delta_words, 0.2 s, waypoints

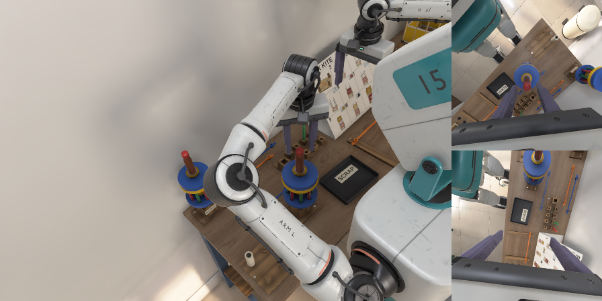R 276 691 774, 0 100 0, -66 0 75, 128. L 80 721 602, -1 100 0, -100 -1 -8, 52. Base. Camera 1806, -13 75 65, 99 17 0

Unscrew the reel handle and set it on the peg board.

R left 1 tipaway 0 L down 59 cw 7 B500500500
